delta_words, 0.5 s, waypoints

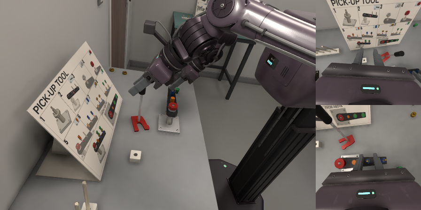R 127 446 718, -58 82 2, 3 0 100, 29. L -15 301 450, -59 80 14, 24 0 97, 30. Base. Camera 584, 9 62 78, 99 -14 0

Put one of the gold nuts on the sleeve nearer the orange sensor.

R left 21 up 9 away 56 cw 1 tipright 2 L left 1 away 1 tipaway 0 B500500500
